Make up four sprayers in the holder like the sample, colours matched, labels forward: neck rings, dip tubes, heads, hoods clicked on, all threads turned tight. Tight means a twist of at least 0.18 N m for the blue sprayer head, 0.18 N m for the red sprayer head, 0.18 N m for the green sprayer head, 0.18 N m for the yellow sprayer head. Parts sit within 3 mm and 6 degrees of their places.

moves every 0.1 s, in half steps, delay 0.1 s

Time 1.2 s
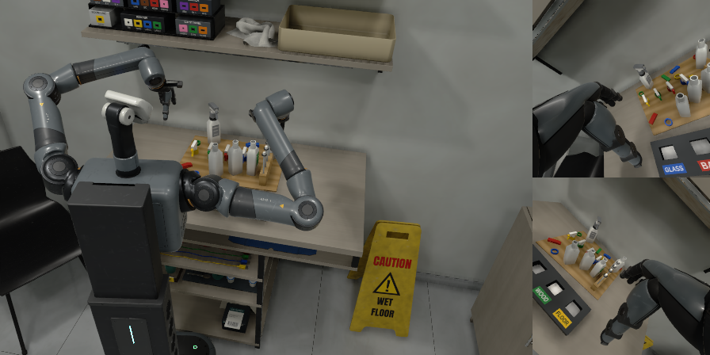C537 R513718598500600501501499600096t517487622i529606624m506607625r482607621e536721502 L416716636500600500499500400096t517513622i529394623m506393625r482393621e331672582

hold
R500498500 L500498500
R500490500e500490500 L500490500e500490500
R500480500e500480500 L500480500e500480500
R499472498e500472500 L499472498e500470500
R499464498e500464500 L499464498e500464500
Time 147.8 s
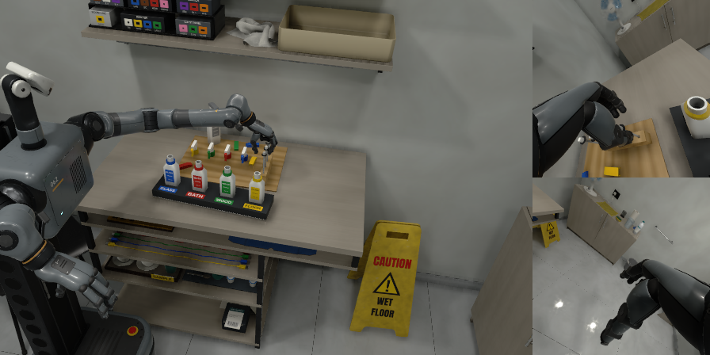C537 R407710417501600500599499484096t517487622i529606623m506607625r482607621e309712408 L506759638499600500401499490036t517480624i526428624m506427625r487460566e394731642

L503502525
L500500507
hold
hold
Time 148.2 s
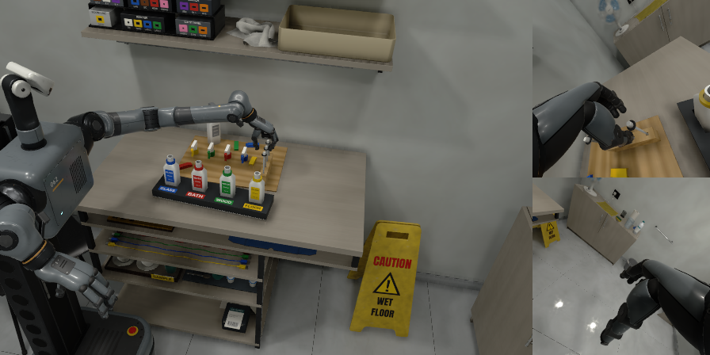C537 R407710416501600500599499484096t517487622i529606623m506607625r482607621e309712408 L507759643499600500400499493036t517480624i526428624m506427625r487460566e395730642

L500504497t500496500i500503501m500505500
L500510497t500495500i500504501m500506500
L499516496500502497500t500495500i500504500m500506500
L500518497t500495500i499507500m500506500e492504503
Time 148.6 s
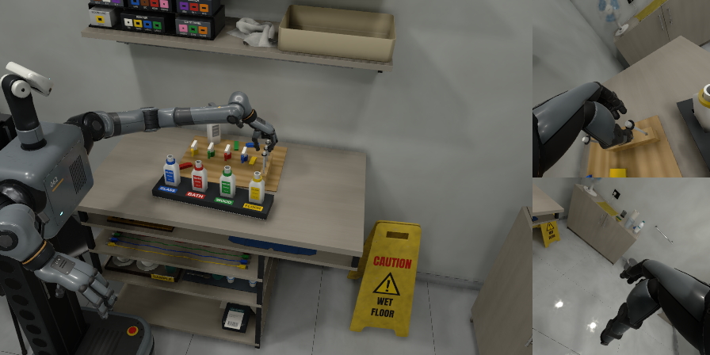C537 R407710416501600500599499484096t517487622i529606623m506607625r482607621e308712408 L507761642500600500400500493028t517476624i526431625m506432625r487460566e394731642

L499518498500500500500t500496500i499507500m500506500e497502502
L500516500t500496500m500506500e497502500
L500512500t500496500i499507500m500506500
L500508500t500496500i499507500m500506500
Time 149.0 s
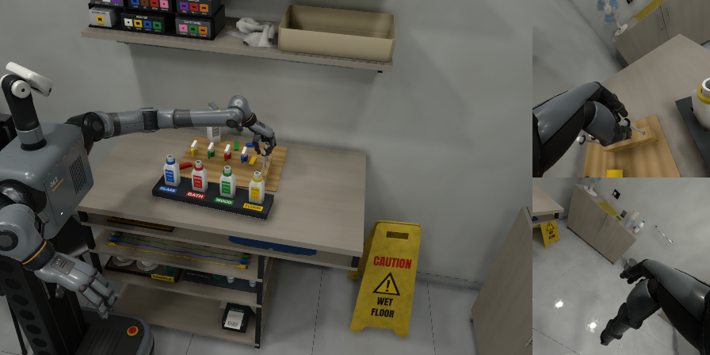C537 R407709416501600500599499484096t517487622i529606623m506607625r482607621e309712408 L507764642500600500400500493017t517471624i525438625m506438625r487460566e394731642

Lt500495500i499507500m500506500
Lt500495500i499507499m500506500
Lt500495500i499506499m500506500
Lt500497499i500503499m500502499
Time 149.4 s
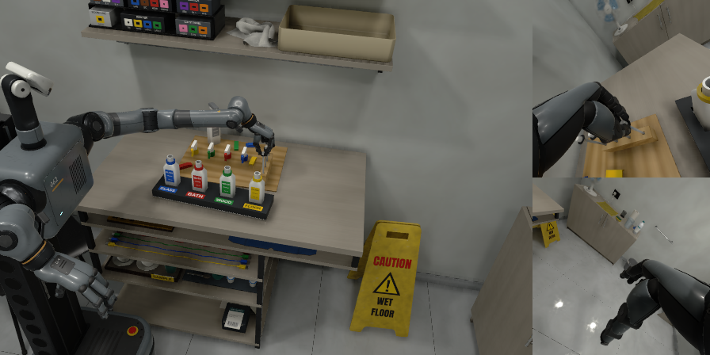C537 R407710416501600500599499484096t517487622i529606623m506607625r482607621e308712408 L507765642500600500400500493005t517467624i524446625m506446625r487460566e394731642

Lt501490496i500505498m500504497r500500498
Lt501484494i499507497m500506496r500500497
Lt501483494i499508497m500507496
Li499508497m500508496r500500497
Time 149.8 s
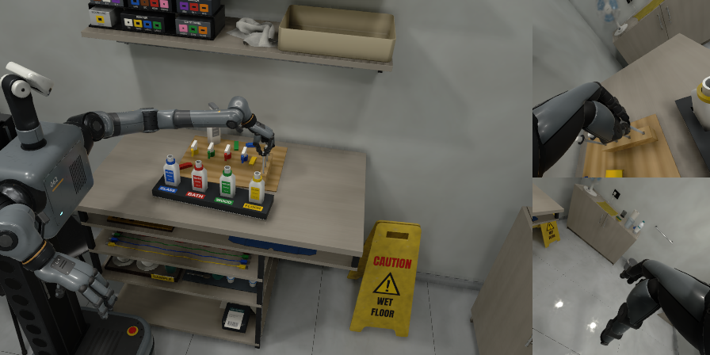C537 R407710416501600500599499484096t517487622i529606623m506607625r482607621e308712408 L507765642500600500400500493002t517465623i524448624m506446624r487460564e394731642

Lr500500497
Lt502484495
Lr500500497
hold
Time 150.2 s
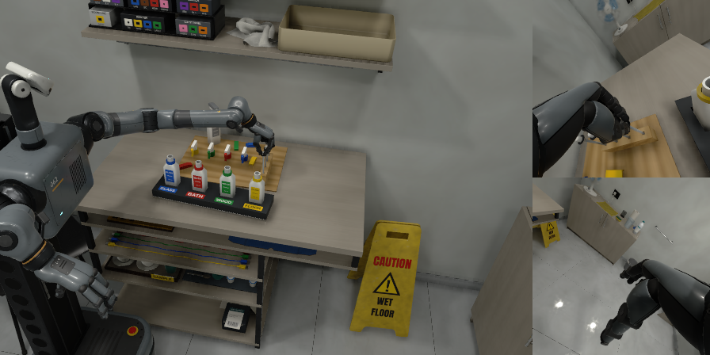C537 R407710416501600500599499484096t517487622i529606623m506607625r482607621e308712408 L507765642500600500400500493002t517465623i524448624m506446624r487460561e394731642

L500496500
L500472500t502485495i499506497r500499498
L500442500t501486495m500507496
L492416499500504500500t501487496i500506498r500499498
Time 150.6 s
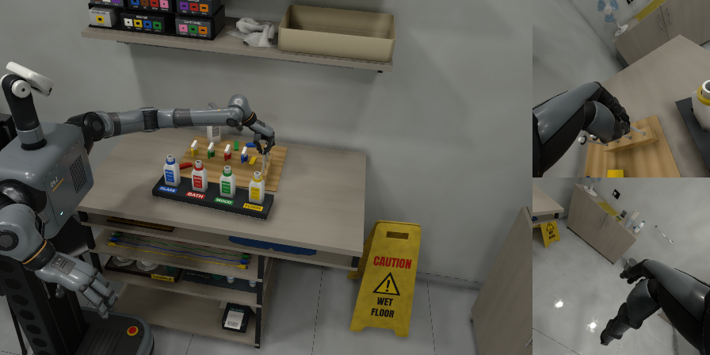C537 R407710417501600500599499484096t517487622i529606623m506607625r482607621e308712408 L507761642500600500400500493002t517465623i524448624m506446624r487459558e394730642

L478408496498508501500m500507497r500499499
L449430490501520504500r500499499
L419462487501532509500r500499499
L403480486500538510500t501488496
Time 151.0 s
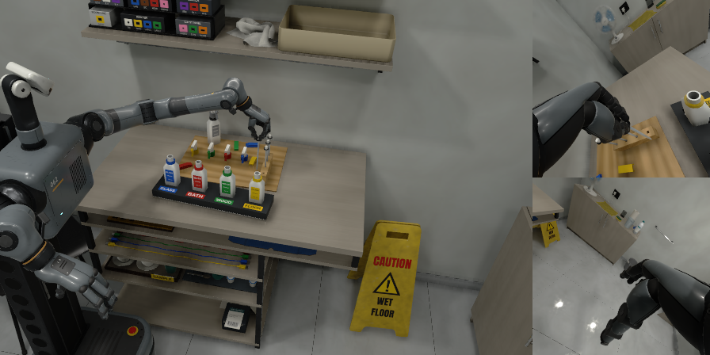C537 R407710416501600500599499484096t517487622i529606623m506607625r482607621e308712408 L496745640497600501400497507002t517465623i524447625m506446625r486458557e388723648

L401484485500538510500
L398486482501538512500
L397486480501538512500
L396482481503538510500
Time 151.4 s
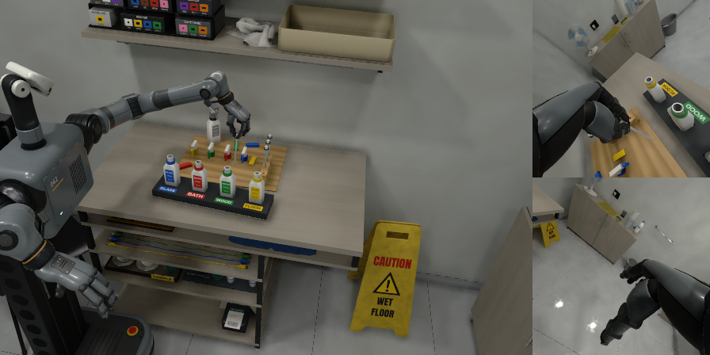C537 R407709417501600500599499484096t517487622i529606623m506607625r482607621e309712408 L477742638492600503405491531002t517465623i524447625m506446625r486457556e377723653

L394478482504538512500
L395474487505538514500
L400470488507536513500
L411464490507536513500e472496505
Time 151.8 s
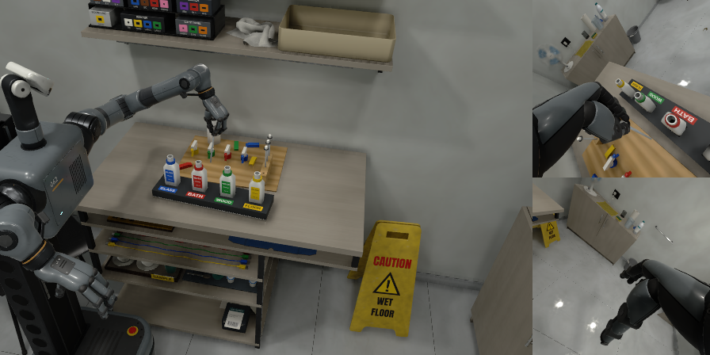C537 R407709416501600500599499484096t517487622i529606623m506607625r482607621e309712408 L452735634486598511420482557002t517465623i524447625m506446625r486457556e364726655

L427458494507536513500e478468511
L448452500509536513500e486436515
L468448503511534512500e495418513
L486456505509528509500e503422508
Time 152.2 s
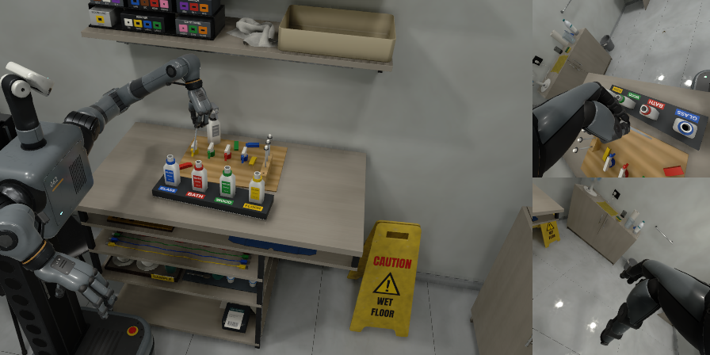C537 R407709416501600500599499484096t517487622i529606623m506607625r482607621e309712408 L441727634483596521437473573002t517465623i524447625m506446625r486457556e361720657

L501468504506520508500e508444504
L503484505e510472500
L502494503501502502500e503492500
hold
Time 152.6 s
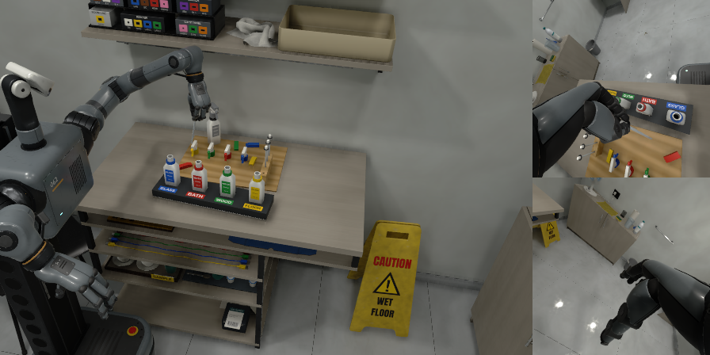C537 R407710416501600500599499484096t517487622i529606623m506607625r482607621e308712408 L440721635482595526447468579002t517465623i524447625m506446625r486457556e362708658

hold
L479502481
L458504459e477520502
L440506444e462520502
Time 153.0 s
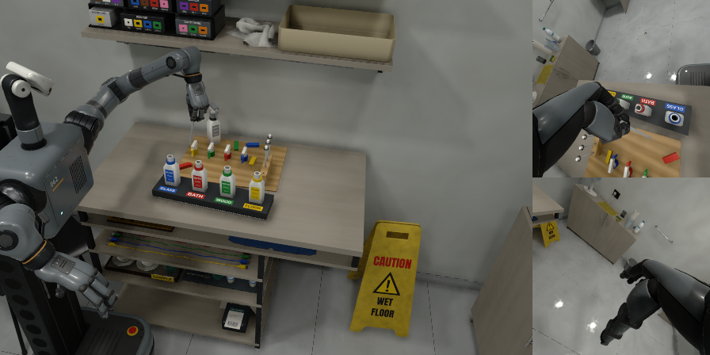C537 R407710417501600500599499484096t517487622i529606623m506607625r482607621e308712408 L438721633482595527447468579002t517465623i524447625m506446625r486457556e361709658

L431506439e461524501
L431506441497500500500e460520499
L441510451e460516499
L463514472497500500500e469512498
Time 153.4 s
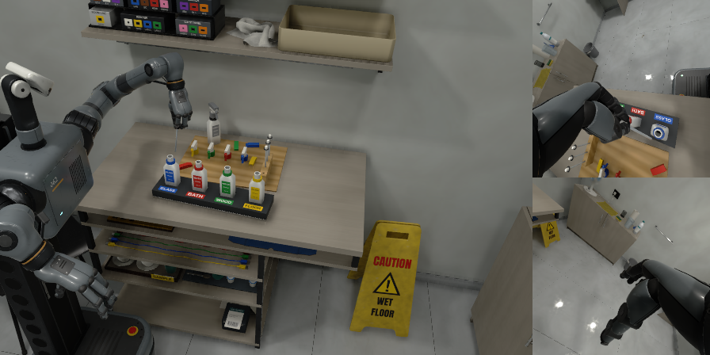C537 R407710416501600500599499484096t517487622i529606623m506607625r482607621e309712408 L424723620483595526447469579002t517465623i524447625m506446625r486457556e353714658

L481518494497500500500e472510498
L492520506494500499500e472508498
L496516508e477508499
L496510505497500500500e484504499
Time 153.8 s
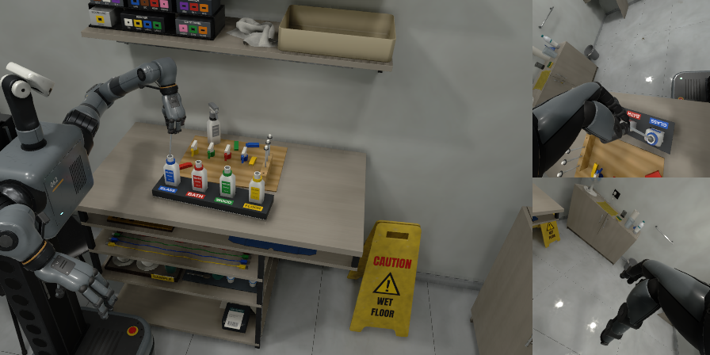C537 R407710416501600500599499484096t517487622i529606623m506607625r482607621e309712408 L419726619484596524446471579002t517465623i524447625m506446625r486457556e346716657

hold
L500500500
hold
hold
hold
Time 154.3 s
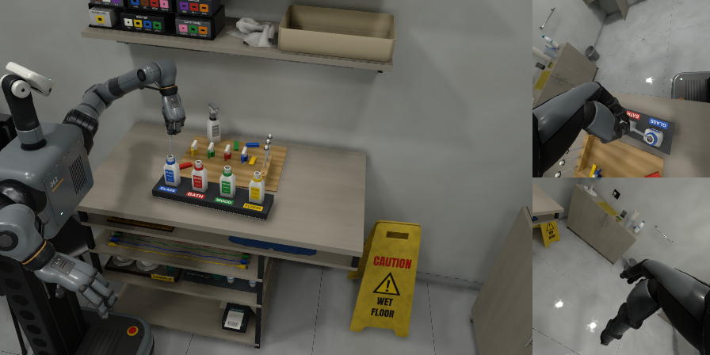C537 R407710416501600500599499484096t517487622i529606623m506607625r482607621e309712408 L419727619484596523446472580002t517465623i524447625m506446625r486457556e345717657

L493510510494500495500
L485524523487500489500
L476542535482500486500
L472560540478500484500
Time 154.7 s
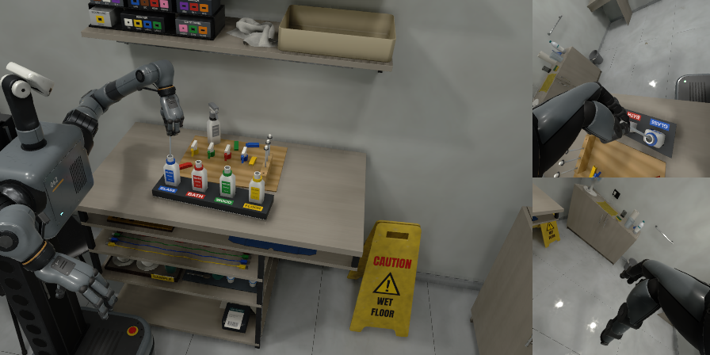C537 R407710416501600500599499484096t517487622i529606623m506607625r482607621e308712408 L417731622489598517445480581002t517465623i524447625m506446625r486457556e341722656

L476574535477500485500
L481582528481500487500e435560451
L487584517489500491500
L493580507494500495500
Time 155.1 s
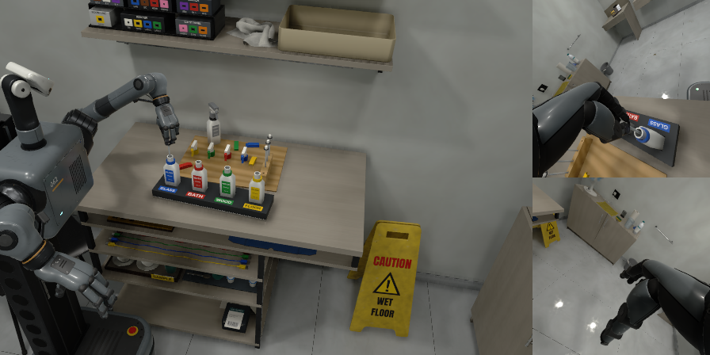C537 R407710417501600500599499484096t517487622i529606623m506607625r482607621e309712408 L413749629500600501444499583002t517465623i524447625m506446625r486457556e323740644

L498564501
L500544500
L500522500500500500500
hold
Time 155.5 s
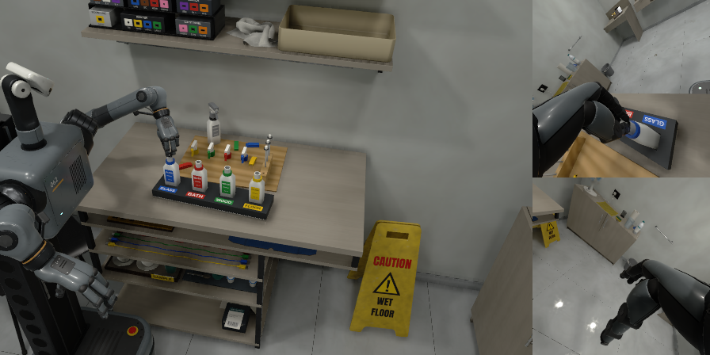C537 R407710416501600500599499484096t517487622i529606623m506607625r482607621e309712408 L412759629501600499444501583002t517465623i524447625m506446625r486457556e320743640

L500500500
hold
L500500500t501491497i500504498m500506497
Lt500497499i500501499m500502499
Lt500501500i500499500m500499500
Lt500501500i500499500m500498500
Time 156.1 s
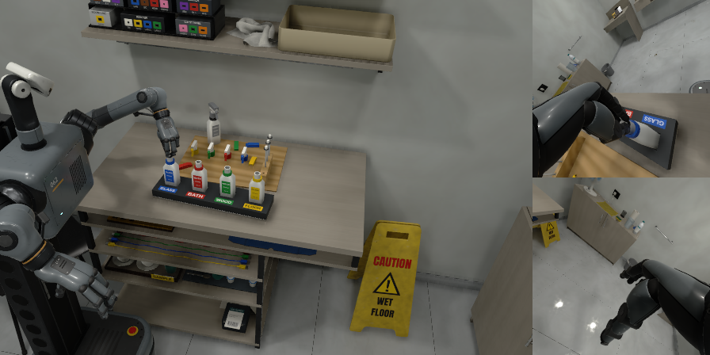C537 R407710416501600500599499484096t517487622i529606623m506607625r482607621e309712408 L412760629501600499444501583003t517466623i524447624m506446625r486457556e320743640

Lt500502500i500498500m500498500
Lt500502500i500497500m500498500
Lt500505500i501492500m500493500r500501502
Lt500510500i501486500m500487499r500501505
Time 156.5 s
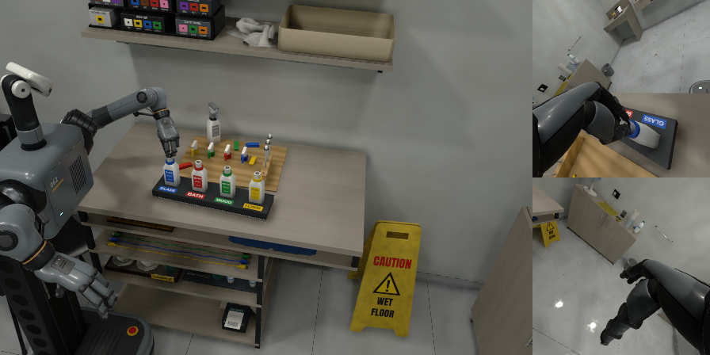C537 R407710416501600500599499484096t517487622i529606623m506607625r482607621e309712408 L412760629501600499444501583009t517468623i524444625m506443625r486457556e320743640

Lt500513500i502484500m500485500r500502507
Lt500509500r500502506
Lt500503500r500501505
hold
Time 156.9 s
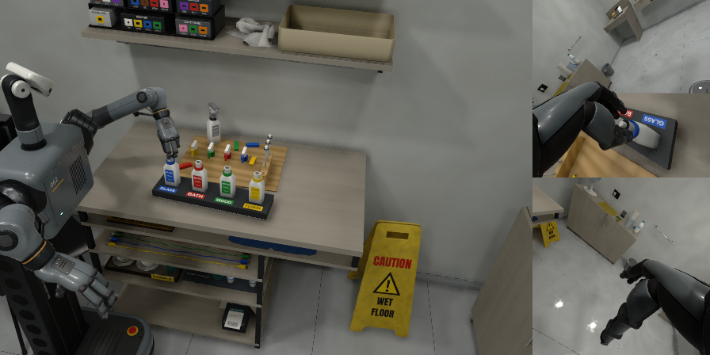C537 R407710416501600500599499484096t517487622i529606623m506607625r482607621e309712408 L412760629501600499444501583035t517480623i526429625m506428625r487460563e320743640

Lr500500502
hold
L501496502r500500501
L510478503
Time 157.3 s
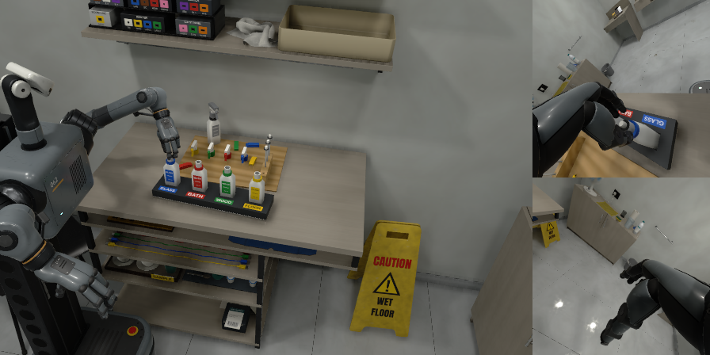C537 R407710416501600500599499484096t517487622i529606623m506607625r482607621e309712408 L412760629501600499444501583036t517480624i526427625m506427625r487460566e320743640

L523464505
L556474516
L587492526
L604504529500498500500
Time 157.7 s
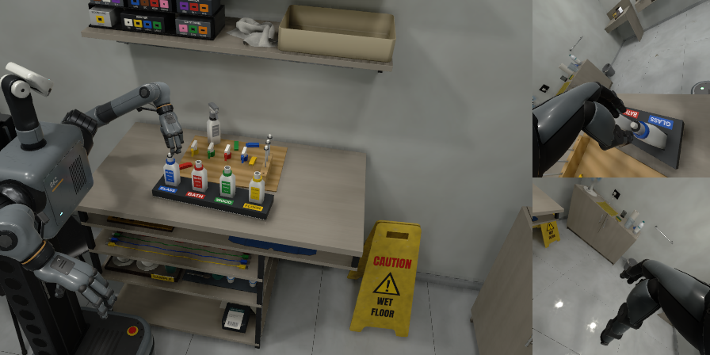C537 R407710416501600500599499484096t517487622i529606623m506607625r482607621e309712408 L418754630501600499444501583036t517480624i526427625m506427625r487460566e327741645

L607508532500496500500
L605508530500496500500
L604508529502496499500e585464523
L603506527503494498500
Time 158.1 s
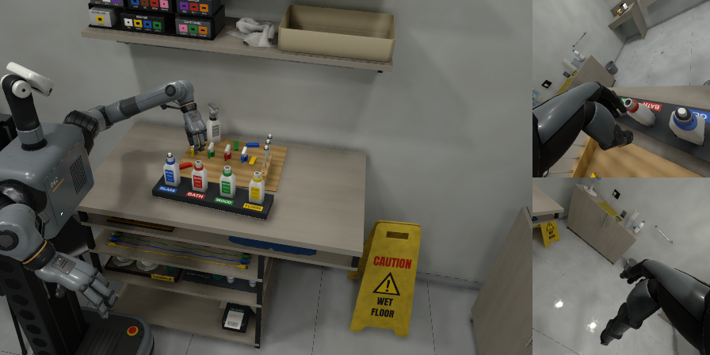C537 R407710417501600500599499484096t517487622i529606623m506607625r482607621e309712408 L440756637500600499443501582036t517480624i526427625m506427625r487460566e346736652

L604506529502492499500
L606506528502488499500
L606506528502484499500
L606504528500480497500
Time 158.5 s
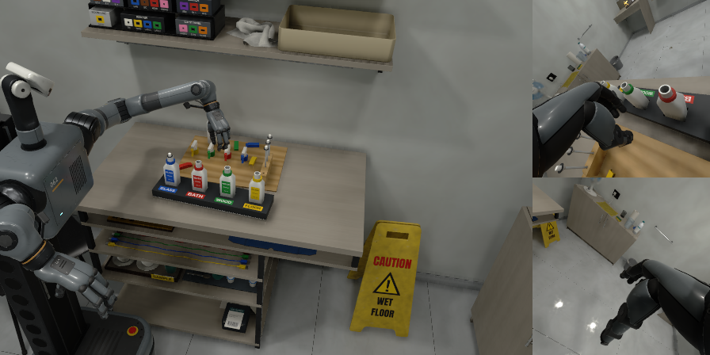C537 R407710416501600500599499484096t517487622i529606623m506607625r482607621e309712408 L465757643499600499437500578036t517480624i526427625m506427625r487460566e370727654

L606504528500478497500
L605504526502472499500
L606506525502468499500
L603506524502466499500
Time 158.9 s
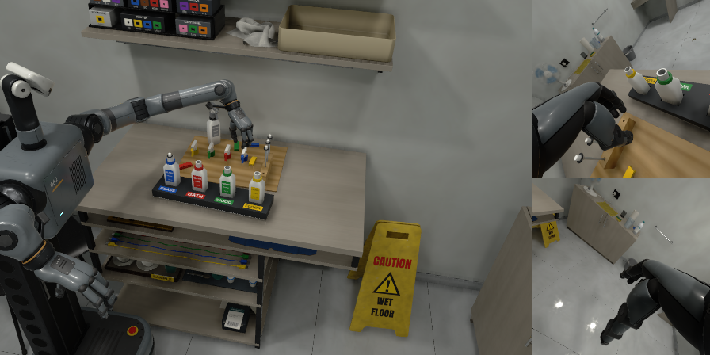C537 R407710416501600500599499484096t517487622i529606623m506607625r482607621e309712408 L488758649499600499424500565036t517480624i526427625m506427625r487460566e390724647

L597508522502466499500
L576506517502472499500
L554506510502480499500
L529504506503488498500
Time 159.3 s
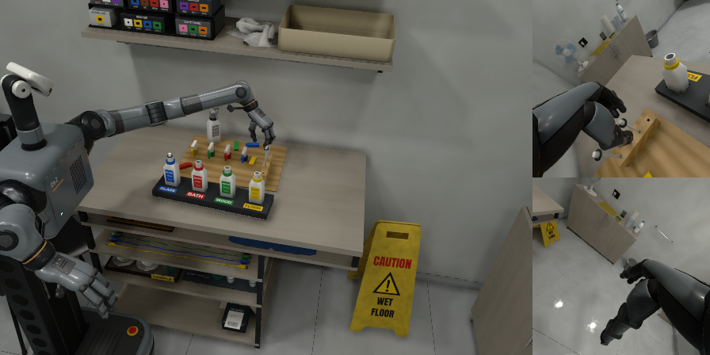C537 R407710416501600500599499484096t517487622i529606623m506607625r482607621e309712408 L505759653499600499412499548036t517480624i526427625m506427625r487460566e403722639

hold
hold
hold
L500504497t500497500i500502500m500503500
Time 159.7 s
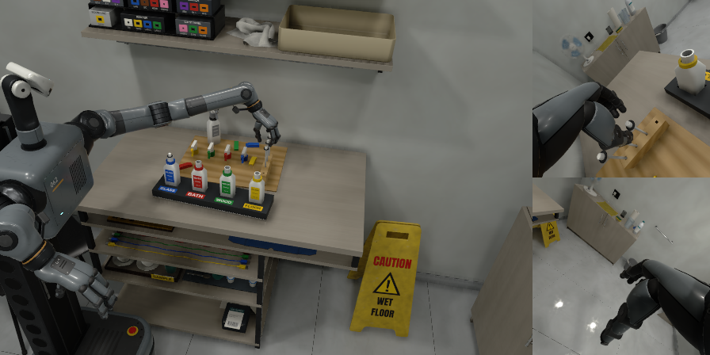C537 R407710416501600500599499484096t517487622i529606623m506607625r482607621e309712408 L508759654500600500410500544036t517480624i526427625m506427625r487460566e406721637

L500510497t500495500i500504500m500506500
L500514497i500504500
L500518500499500498500t500496500i500504500m500506500
L500518500t500496500i500504500m500506500
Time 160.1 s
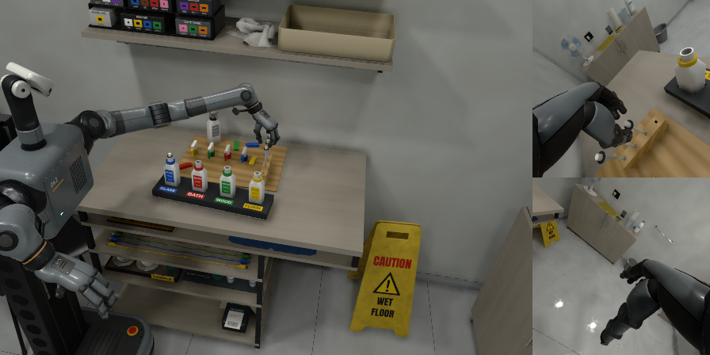C537 R407710416501600500599499484096t517487622i529606623m506607625r482607621e309712408 L509762654500600500410500544027t517475624i526431624m506432625r487460566e405723637

L500516500t500496500i500504500m500506500
L500510500t500496500i500504500m500506500
L499506498t500496500i500505500m500506500
Lt500496500i500505500m500506500
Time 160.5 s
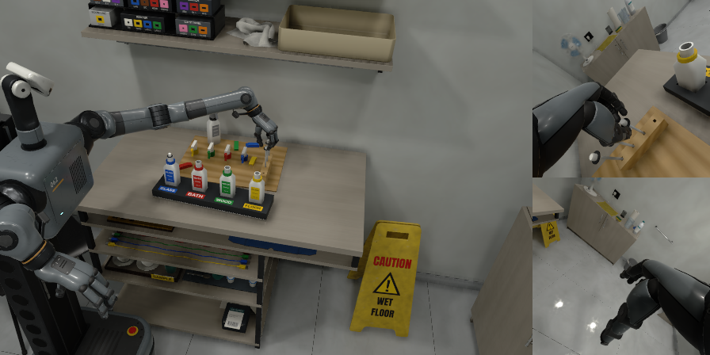C537 R407710416501600500599499484096t517487622i529606623m506607625r482607621e309712408 L509765654500600500410500544017t517471624i525435625m506440625r487460566e405724636

L500500500t500496500i500505500m500506500
Lt500496500i500505500m500506500
Lt500495500i500505500
Lt500501500i500505500m500501499
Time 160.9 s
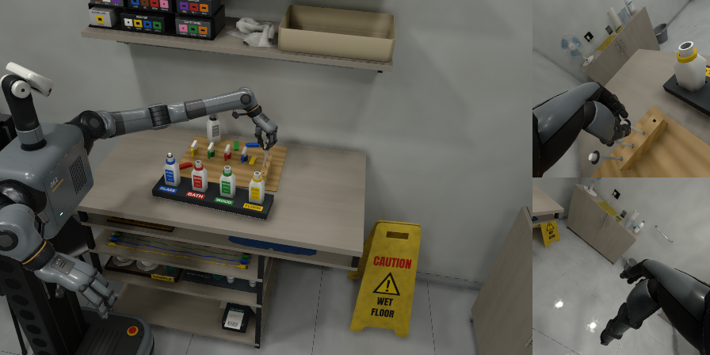C537 R407710416501600500599499484096t517487622i529606623m506607625r482607621e309712408 L509765654501600500410501544008t517467624i525441625m506445625r487460566e405724636

Lt500501500i500505500m500500499
Lt500498499m500502499
Lt500490498i500502499m500505498r500500499
Lt501485496i500504498m500507497r500500497
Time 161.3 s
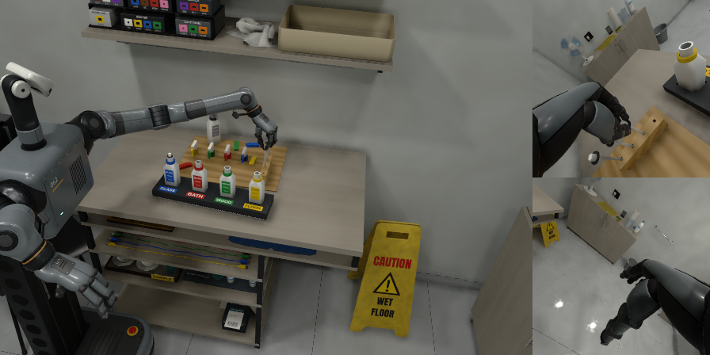C537 R407710416501600500599499484096t517487622i529606623m506607625r482607621e309712408 L509765654500600500410500544006t517468624i524446625m506446625r487460566e405724636

Lt501485496m500507497
Li500505498r500500497
Lm500508497r500500497
L500496500t501488496r500500497
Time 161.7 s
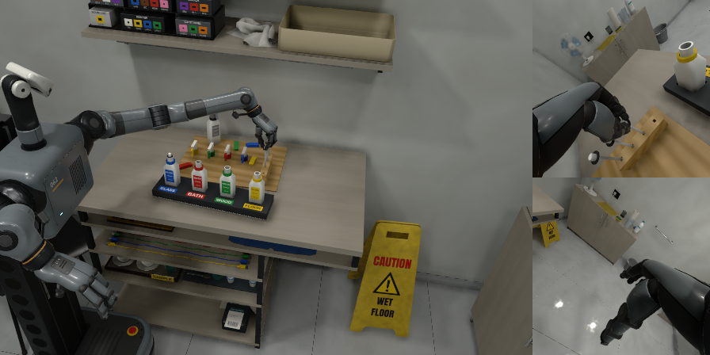C537 R407710416501600500599499484096t517487622i529606623m506607625r482607621e309712408 L509765654500600500410500544003t517465624i524445625m506447625r487460563e405724636

L500472500t501489496m500507497r500500497
L499444498r500500497
L497416495t500489497i500504498m500506497
L491404484501500502500r500499498
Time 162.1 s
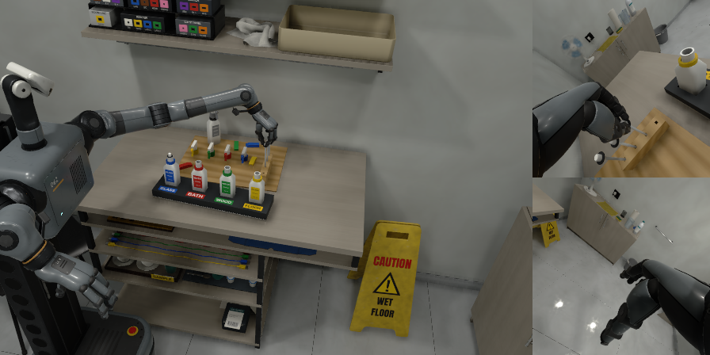C537 R407710417501600500599499484096t517487622i529606623m506607625r482607621e309712408 L509759654500600500410500544002t518465624i524446624m506447625r487460560e405722637

L476418456506500505500t500489497
L459444429511500509500e457492536
L440460420513500511500t500488496i500505498m500507497r500499499e446492541
L425464423513502511500t500487495e448492537
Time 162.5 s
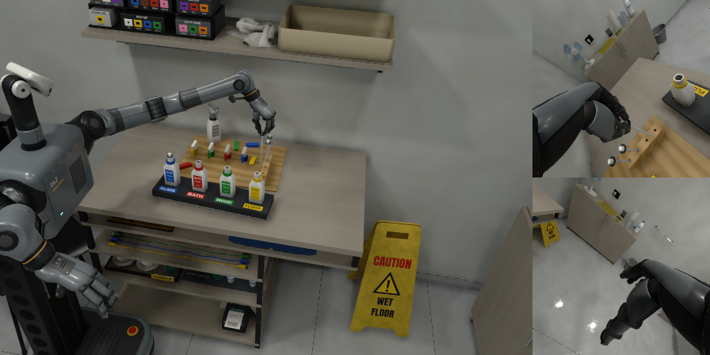C537 R407710416501600500599499484096t517487622i529606623m506607625r482607621e309712408 L502741643496600506410494543003t518465624i524446624m506447625r487459558e397717644

L417464436513502511500t500486495i500506498m500508496r500499499e444484535
L411462448513500511500r500499499e444478532
L406458459513500511500t500487496e445470530
L404456465510500510500e449472524
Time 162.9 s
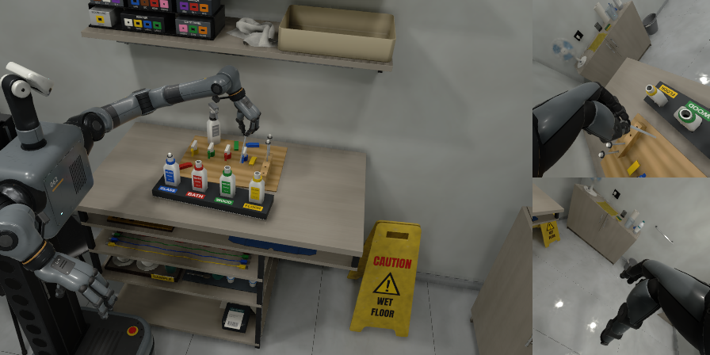C537 R407710416501600500599499484096t517487622i529606623m506607625r482607621e309712408 L486734632491598515411485542002t517464623i524446624m506447625r486458557e388715650

L406456469510500510500
L410458471509500509500
L427466476506500508500
L447474484505500507500
